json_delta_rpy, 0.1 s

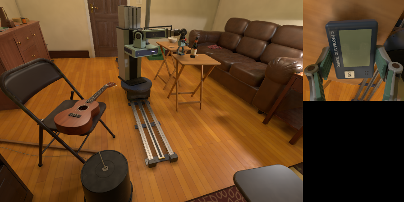R 383 354 705, 0 0 -100, -7 -100 0, 65. Base. Camera 1547 -1006 1165, -64 54 -55, 61 79 7

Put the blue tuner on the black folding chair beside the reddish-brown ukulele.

{"arm": {"position": {"x": 4.0, "y": -5.0, "z": 2.8}, "grip": 0.58}}
